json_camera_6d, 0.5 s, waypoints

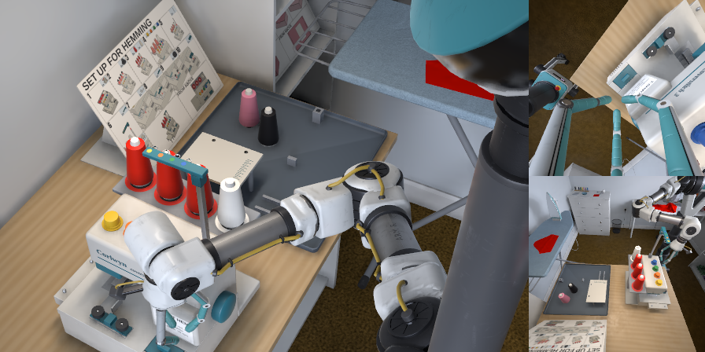R -157 282 1491, 5 62 79, 28 -76 58, 23, tips 0 -19 199, 15 8 199, -15 9 199. Base. Camera 2243, 0 -69 -72
{"arm": {"position": [-0.157, 0.282, 1.491], "rotation": [-0.958, -0.196, 0.210, 0.283, -0.762, 0.582], "gripper": 0.023, "thumb": [0.000, -0.019, 0.199], "index": [0.015, 0.008, 0.199], "middle": [-0.015, 0.009, 0.199]}, "base": [0.000, 0.000, 0.000]}

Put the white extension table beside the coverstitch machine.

{"arm": {"position": [-0.008, 0.202, 1.493], "rotation": [-0.945, 0.254, -0.207, -0.328, -0.697, 0.638], "gripper": 0.023, "thumb": [0.000, -0.018, 0.199], "index": [0.015, 0.008, 0.199], "middle": [-0.015, 0.009, 0.199]}, "base": [0.000, 0.000, 0.000]}
